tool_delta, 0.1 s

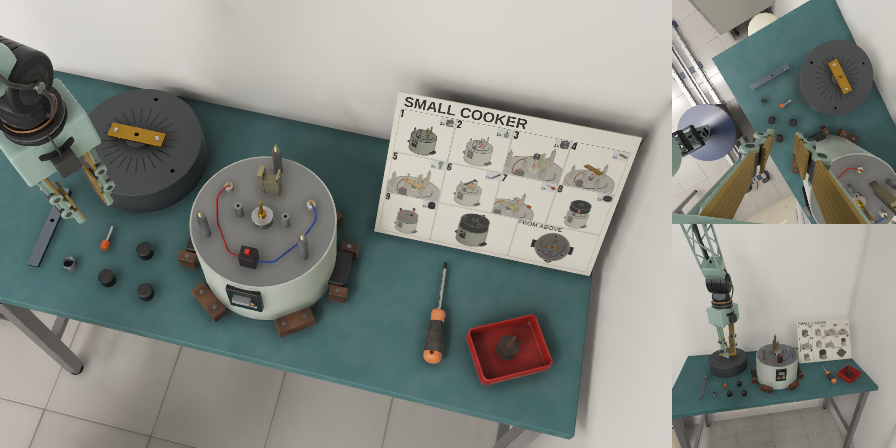R -400 1135 595, 2 100 0, 78 -2 63, 40. Base. Camera 2141, 0 90 44, 100 0 0

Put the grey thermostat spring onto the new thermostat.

R525465532501501497500
